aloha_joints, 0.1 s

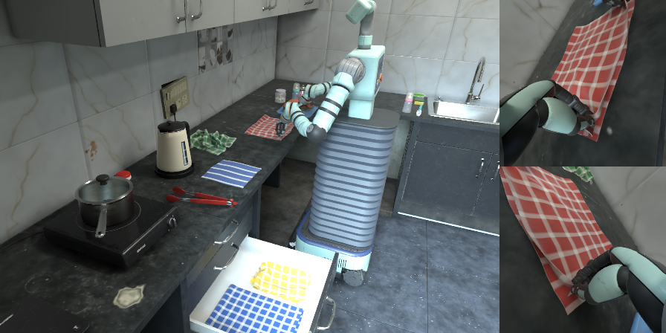R joints 21 50 -49 116 41 -65 55, 390 -170 845, 0 0 -100, 90 44 0, 0, tips 13 36 103, 18 46 105, 4 45 104. L joints 13 35 -41 117 43 -74 40, 369 114 845, 0 0 -100, -82 57 0, 0, tips 14 -38 103, 18 -45 106, 3 -42 104. Torso joints 333. Base. Camera -236 1925 1597, 36 -82 -45, -91 -41 2
[0.234, 0.618, -0.709, 2.034, 0.754, -1.294, 0.698, 0.00, 0.014, -0.038, 0.103, 0.018, -0.045, 0.106, 0.003, -0.042, 0.104, 0.358, 0.868, -0.850, 2.021, 0.722, -1.133, 0.964, 0.00, 0.013, 0.036, 0.103, 0.018, 0.046, 0.105, 0.004, 0.045, 0.104, 0.333, 0.000, 0.000, 0.000]

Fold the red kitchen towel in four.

[0.250, 0.612, -0.709, 2.005, 0.760, -1.279, 0.685, 0.00, 0.015, -0.049, 0.099, 0.017, -0.034, 0.101, 0.004, -0.041, 0.103, 0.371, 0.861, -0.853, 1.994, 0.728, -1.119, 0.950, 0.00, 0.017, 0.062, 0.089, 0.017, 0.027, 0.096, 0.004, 0.038, 0.101, 0.333, 0.000, 0.000, 0.000]
